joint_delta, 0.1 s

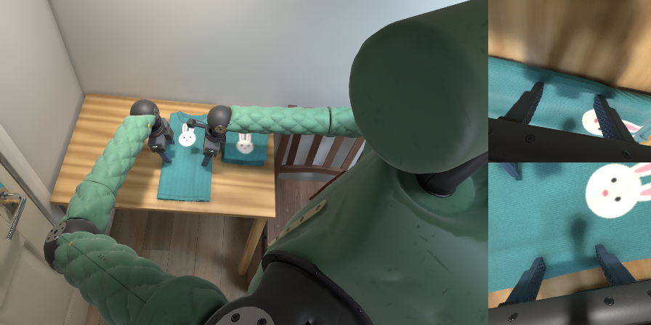R joints 10 42 -39 107 38 -74 2, 608 -264 24, 16 13 -98, 62 -79 -1, 72. L joints 51 6 -82 67 -109 75 95, 710 -186 26, -24 -19 -95, 62 -78 0, 72. Torso joints 945. Base. Camera 124 298 1139, 27 -47 -84, -77 -63 11

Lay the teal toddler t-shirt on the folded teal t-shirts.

R499498499494498505498500 L498497499491499496495500 B500500500
